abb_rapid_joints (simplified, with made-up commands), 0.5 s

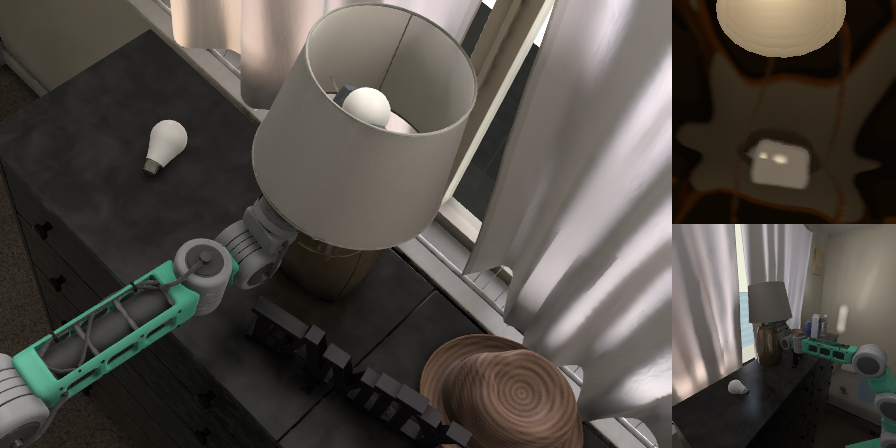R joints 51 20 3 76 4 -65 168, 478 -528 394, 35 -46 82, 89 43 -13, 58. Torso joints 516. Camera -161 -346 1271, 48 -15 -87, -2 -99 16
MoveAbsJ [50.7,20.4,3.3,76.3,3.6,-64.6,167.7], v10, fine, tool0;
g_MoveTo 58.1;
Set_torso [515.9];

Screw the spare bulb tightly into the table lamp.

MoveAbsJ [52.3,20.4,3.4,76.3,-1.9,-64.9,166.6], v20, fine, tool0;
g_MoveTo 66.1;
